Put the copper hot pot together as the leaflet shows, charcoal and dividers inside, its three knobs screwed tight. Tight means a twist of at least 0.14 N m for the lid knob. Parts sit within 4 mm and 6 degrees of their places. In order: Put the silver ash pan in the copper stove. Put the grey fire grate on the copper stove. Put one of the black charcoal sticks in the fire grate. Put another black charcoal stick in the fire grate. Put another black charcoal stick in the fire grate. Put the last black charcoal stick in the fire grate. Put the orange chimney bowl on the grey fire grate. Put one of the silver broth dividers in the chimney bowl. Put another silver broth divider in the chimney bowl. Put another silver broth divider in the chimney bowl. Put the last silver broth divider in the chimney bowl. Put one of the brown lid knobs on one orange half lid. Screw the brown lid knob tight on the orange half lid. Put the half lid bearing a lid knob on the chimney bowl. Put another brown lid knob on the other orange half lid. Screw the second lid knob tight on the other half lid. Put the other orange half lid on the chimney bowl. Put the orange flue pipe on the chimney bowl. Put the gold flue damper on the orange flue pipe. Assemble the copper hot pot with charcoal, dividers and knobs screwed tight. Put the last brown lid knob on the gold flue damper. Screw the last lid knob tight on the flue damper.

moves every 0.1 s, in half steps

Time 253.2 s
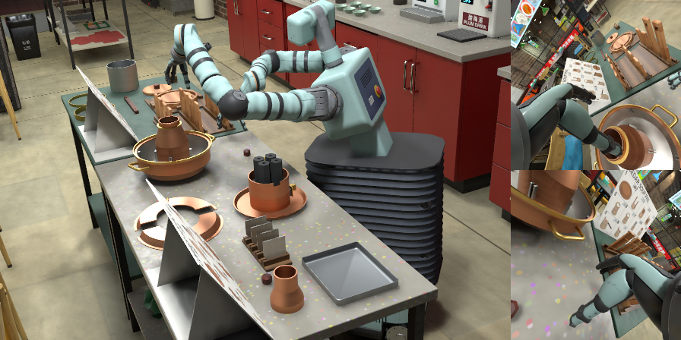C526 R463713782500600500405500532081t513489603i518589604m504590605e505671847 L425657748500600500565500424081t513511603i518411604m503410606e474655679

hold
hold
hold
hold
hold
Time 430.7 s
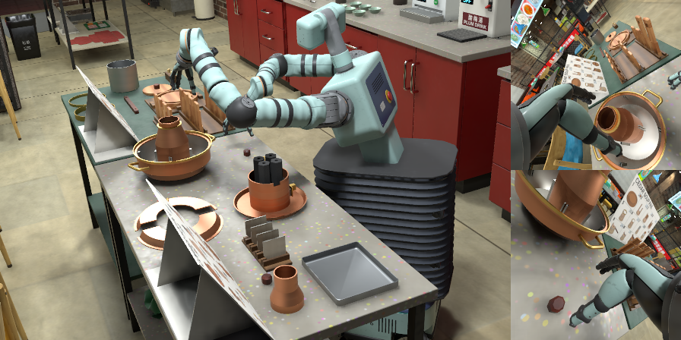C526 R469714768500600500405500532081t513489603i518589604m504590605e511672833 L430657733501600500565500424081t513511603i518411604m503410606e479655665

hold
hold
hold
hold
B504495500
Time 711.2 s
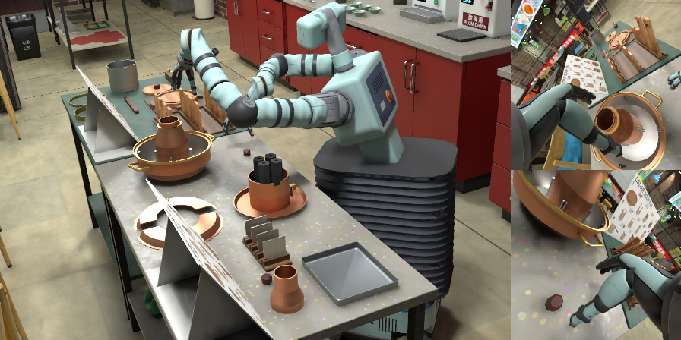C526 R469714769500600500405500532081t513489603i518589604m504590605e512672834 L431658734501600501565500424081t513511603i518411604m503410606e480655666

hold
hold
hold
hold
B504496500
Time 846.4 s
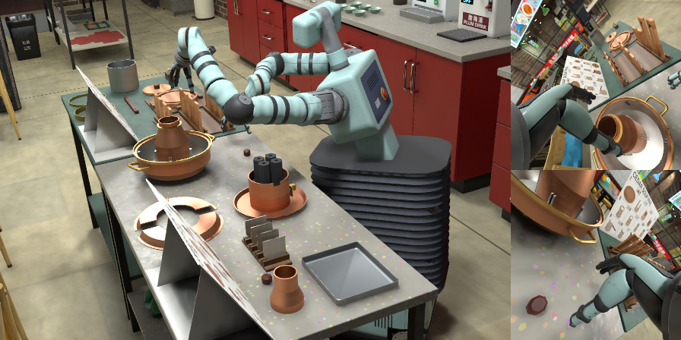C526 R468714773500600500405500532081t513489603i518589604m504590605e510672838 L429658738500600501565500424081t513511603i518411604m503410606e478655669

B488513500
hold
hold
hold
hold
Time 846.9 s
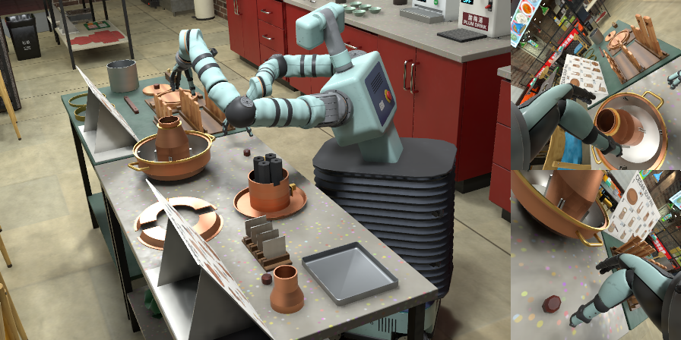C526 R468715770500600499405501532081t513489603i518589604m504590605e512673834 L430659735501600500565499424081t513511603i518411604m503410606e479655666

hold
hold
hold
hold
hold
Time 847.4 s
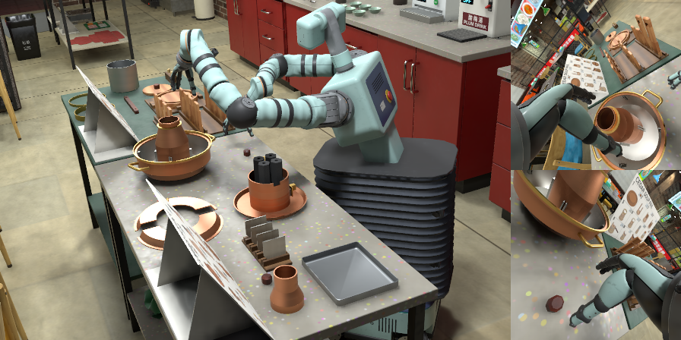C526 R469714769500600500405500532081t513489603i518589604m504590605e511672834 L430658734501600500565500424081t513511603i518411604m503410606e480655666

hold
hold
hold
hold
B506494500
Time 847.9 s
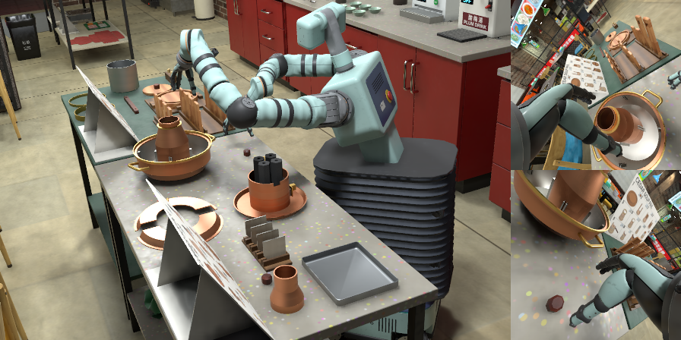C526 R469714769500600500405500532081t513489603i518589604m504590605e511672834 L430658733501600501565500424081t513511603i518411604m503410606e480655666

B516485499
B523478499
B523478499
B516485499
hold
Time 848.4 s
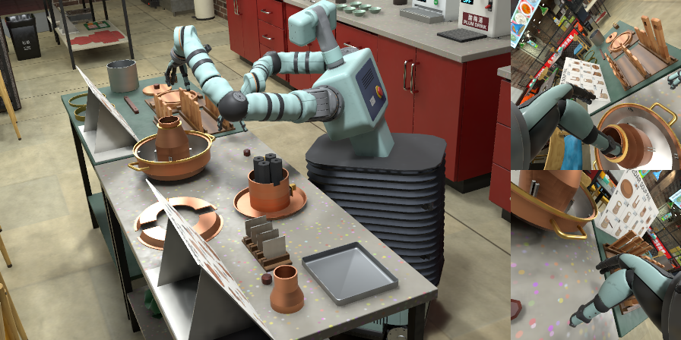C526 R463715784501600499405501532081t513489603i518589604m504590605e506672847 L424659749501600500564499423081t513511603i518411604m503410606e474655679

hold
hold
L499500503
hold
hold
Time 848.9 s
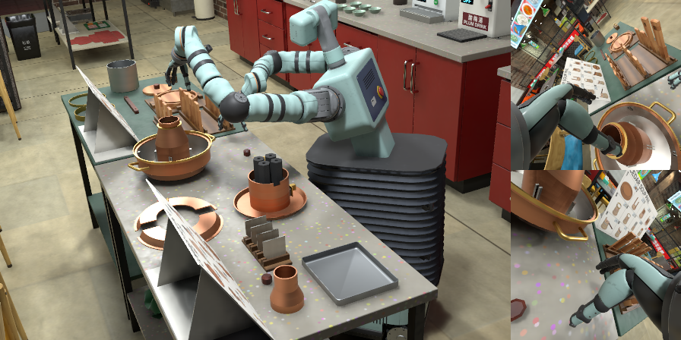C526 R463714782500600500405500532081t513489603i518589604m504590605e506672847 L425658747501600500564500424081t513511603i518411604m503410606e474655679

hold
hold
hold
hold
hold
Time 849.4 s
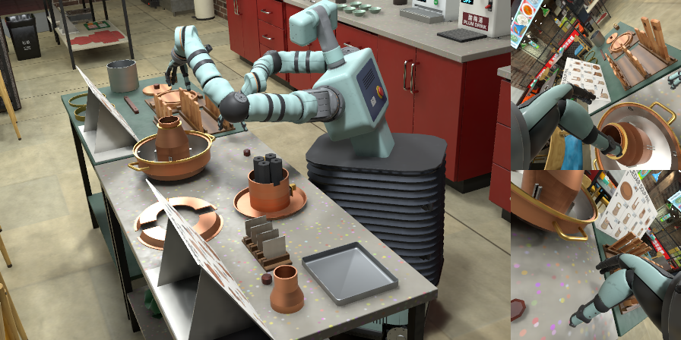C526 R464714782500600500405500532081t513489603i518589604m504590605e506672846 L425658746501600501564500424081t513511603i518411604m503410606e474655679

hold
hold
hold
hold
hold
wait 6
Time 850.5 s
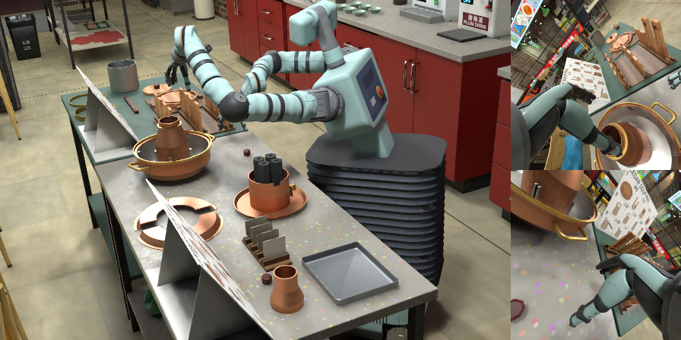C526 R464714782500600500405500532081t513489603i518589604m504590605e506672846 L425658747501600501564500424081t513511603i518411604m503410606e474655679

B499501500
B492507500
B481515500
B475521500
B477519500
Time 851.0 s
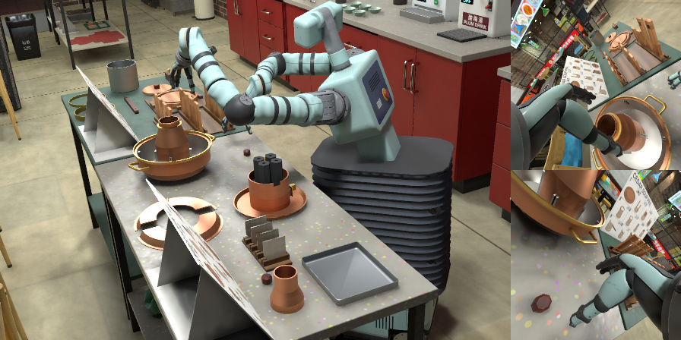C526 R469714772500600500405500532081t513489603i518589604m504590605e510672838 L430658737500600501564500424081t513511603i518411604m503410606e478655670

B487511500
hold
hold
hold
hold
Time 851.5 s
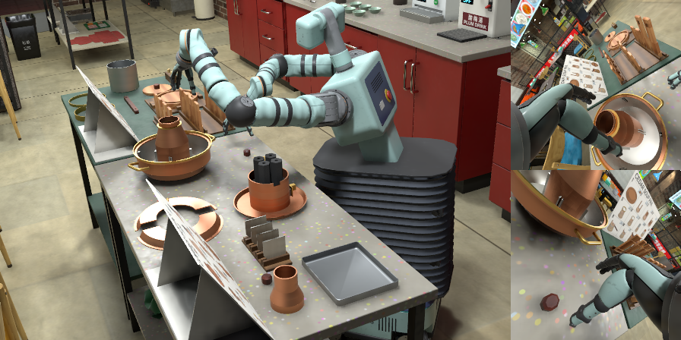C526 R469715771500600499405501532081t513489603i518589604m504590605e512673835 L430659736501600500564500423081t513511603i518411604m503410606e479655667

hold
hold
hold
hold
hold
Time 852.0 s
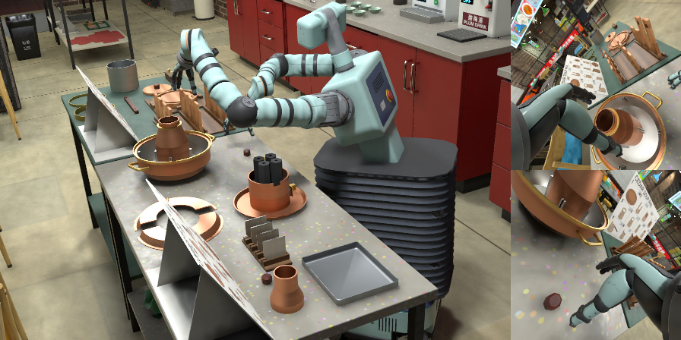C526 R470714770500600500405500532081t513489603i518589604m504590605e512672835 L431658735501600500564500424081t513511603i518411604m503410606e480655667

hold
hold
hold
B503498500
B511491500
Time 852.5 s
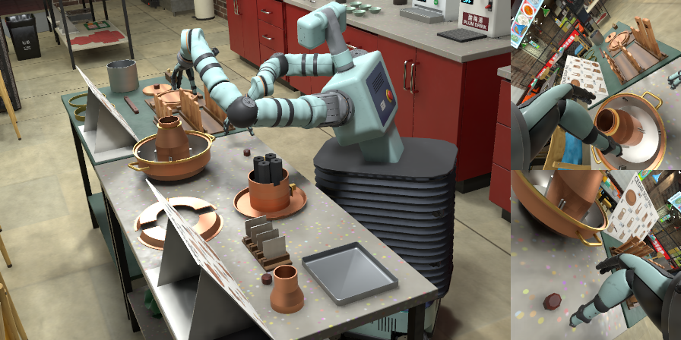C526 R469714771500600500405500532081t513489603i518589604m504590605e512672835 L431658735500600501564500424081t513511603i518411604m503410606e479655667

B521482501
B526478501
B523482500
B512490500
hold
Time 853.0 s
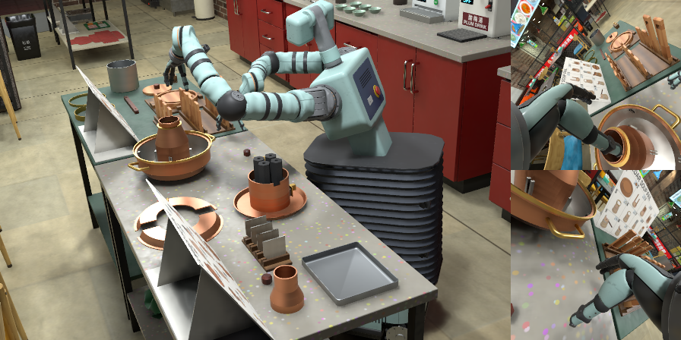C526 R462715784501600499405501532081t513489603i518589604m504590605e505672847 L423659749501600500565499424081t513511603i518411604m503410606e473655679

hold
hold
hold
hold
hold
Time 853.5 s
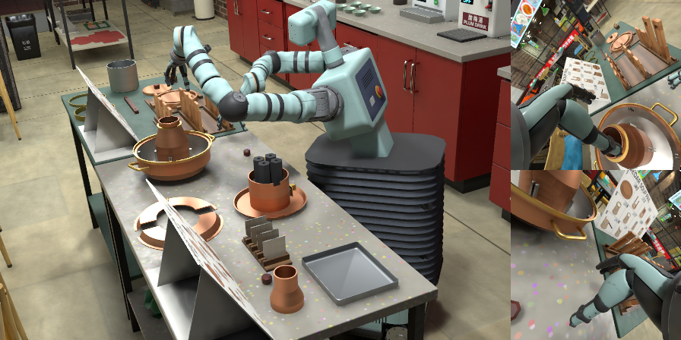C526 R463714783500600500405500532081t513489603i518589604m504590605e506672847 L424659748501600500565500424081t513511603i518411604m503410606e473655679

hold
hold
hold
hold
hold
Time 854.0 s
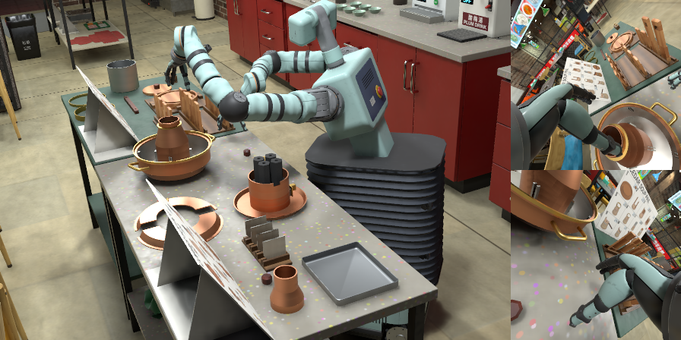C526 R463714782500600500405500532081t513489603i518589604m504590605e506672847 L424658747501600500565500424081t513511603i518411604m503410606e473655679

hold
hold
hold
hold
hold
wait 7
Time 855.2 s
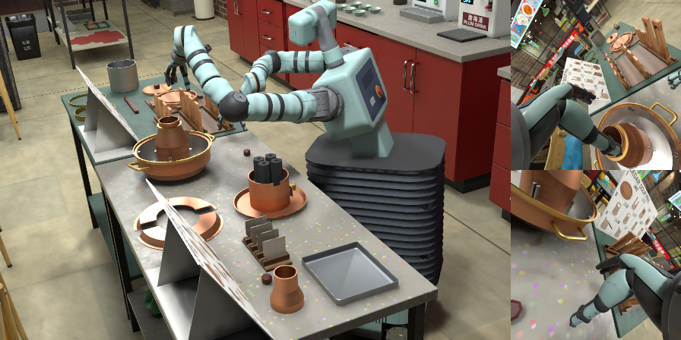C526 R463714782500600500405500532081t513489603i518589604m504590605e506672847 L424658747501600501565500424081t513511603i518411604m503410606e473655679

B495505500
B485514500
B476521500
B476521500
B484515500
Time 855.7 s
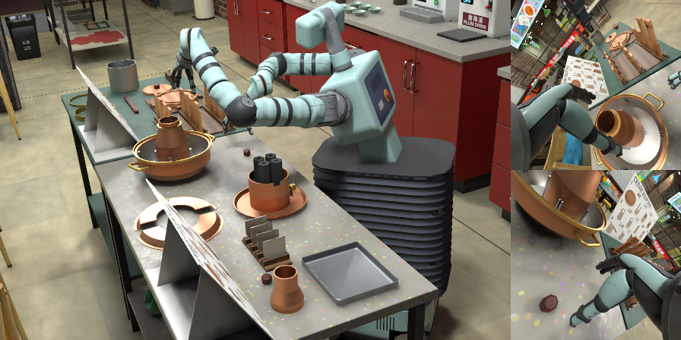C526 R469713769500600501405499532081t513489603i518589604m504590605e510672837 L431657734500600501565501424081t513511603i518411604m503410606e479655668

hold
hold
hold
hold
hold
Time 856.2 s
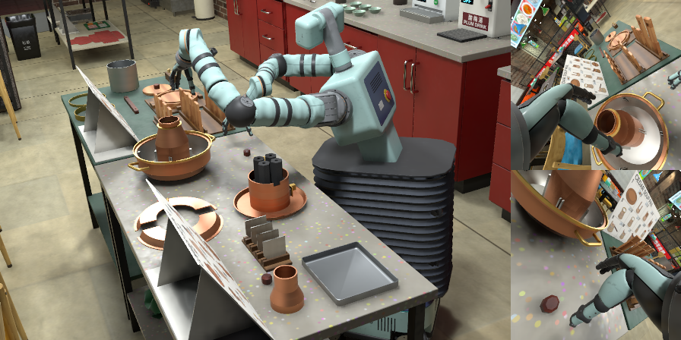C526 R468714771500600499405500532081t513489603i518589604m504590605e511672835 L430658736501600500565500424081t513511603i518411604m503410606e479655667

hold
hold
hold
hold
hold
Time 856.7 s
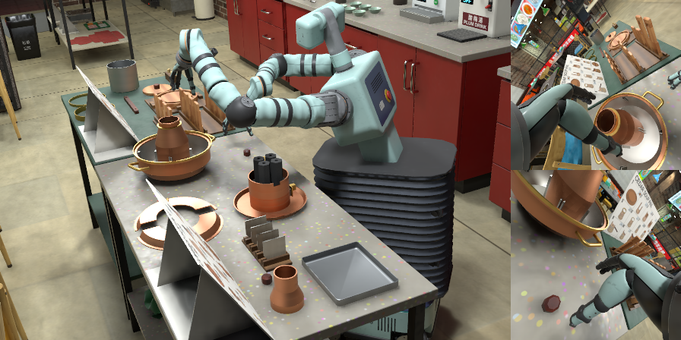C526 R469714770500600500405500532081t513489603i518589604m504590605e511672835 L430658735501600500565500424081t513511603i518411604m503410606e479655667

hold
hold
hold
B503496500
B512487500
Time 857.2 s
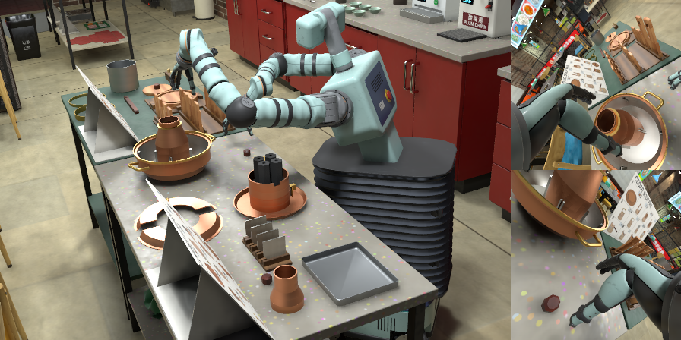C526 R469714770500600500405500532081t513489603i518589604m504590605e511672836 L430658735500600501565500424081t513511603i518411604m503410606e479655668

B520478500
B522475500
B516481499
B507492499
hold
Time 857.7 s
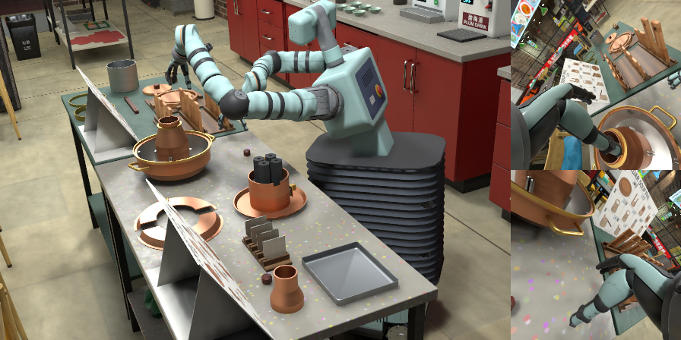C526 R464715785500600499405501532081t513489603i518589604m504590605e507672848 L425659751501600500564499423081t513511603i518411604m503410606e475655680

hold
hold
hold
hold
hold
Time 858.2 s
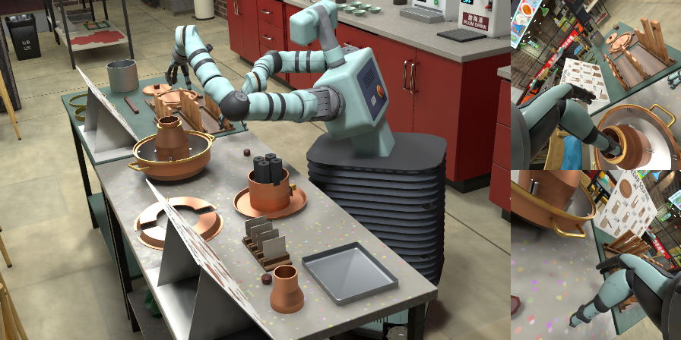C526 R464714784500600500405500532081t513489603i518589604m504590605e507672848 L425658749501600500564500424081t513511603i518411604m503410606e474655680

hold
hold
hold
hold
hold
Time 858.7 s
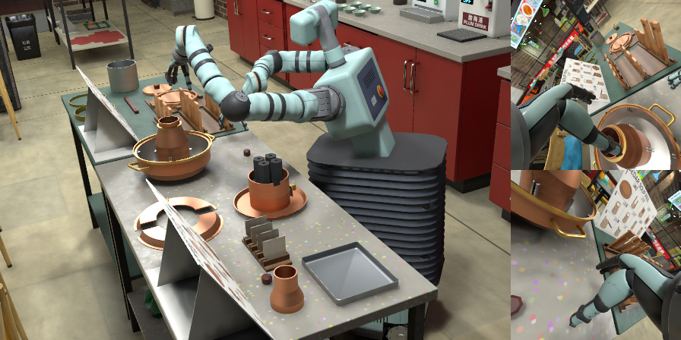C526 R464714783500600500405500532081t513489603i518589604m504590605e507672848 L426658748501600500564500424081t513511603i518411604m503410606e475655680

hold
hold
hold
hold
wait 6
B499502500
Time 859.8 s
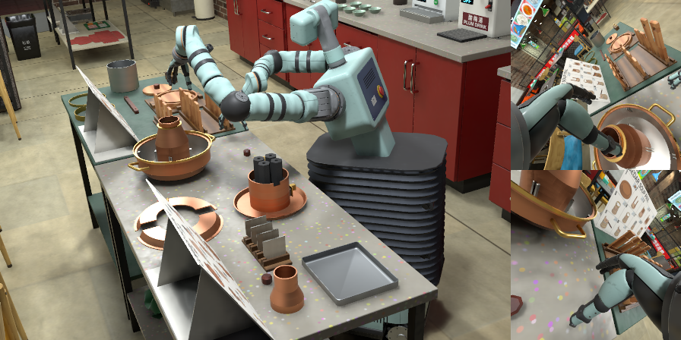C526 R464714783500600500405500532081t513489603i518589604m504590605e507672848 L426658748501600501564500424081t513511603i518411604m503410606e475655680

B492509500
B482519500
B476525500
B478523500
B487514500
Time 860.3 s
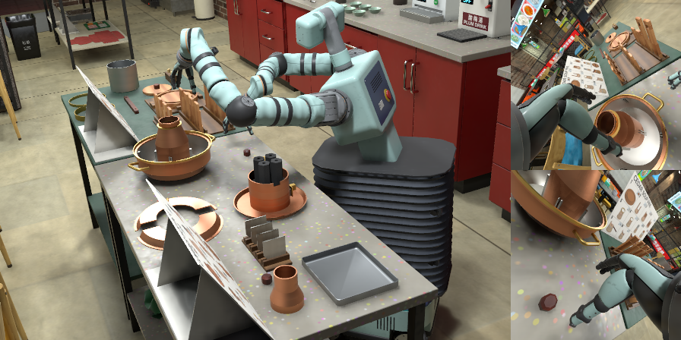C526 R470713769500600501405500532081t513489603i518589604m504590605e512672835 L431658734500600501564501424081t513511603i518411604m503410606e480655667

hold
hold
hold
hold
hold
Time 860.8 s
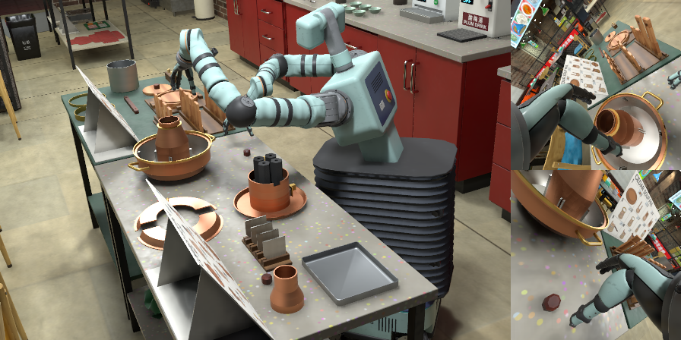C526 R469715771500600499405501532081t513489603i518589604m504590605e512672834 L430659736501600500564500423081t513511603i518411604m503410606e480655666

hold
hold
hold
hold
hold
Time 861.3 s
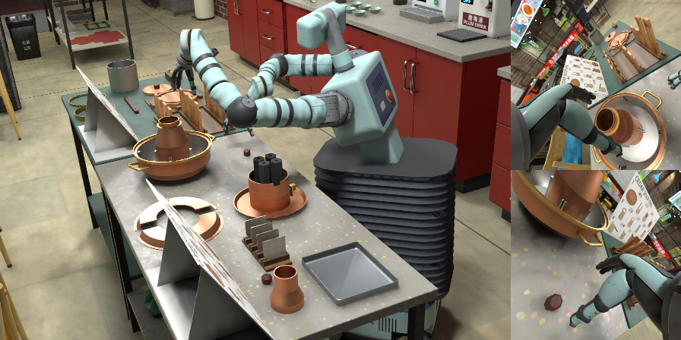C526 R469714770500600500405500532081t513489603i518589604m504590605e512672834 L431658735501600500564500424081t513511603i518411604m503410606e480655666

hold
hold
B501499500
B508493500
B518483501
